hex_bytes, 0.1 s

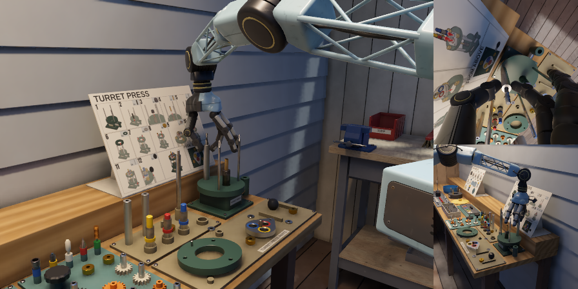R -29 298 1204, 8 100 -2, 98 -8 -20, 18, tips 0 -21 175, 30 95 176, 0 20 177, -30 97 175. Camera 488, 0 24 97, 100 -2 0

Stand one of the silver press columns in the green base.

7FC812732800800800C568007F480180081B7F38008008008008297E5
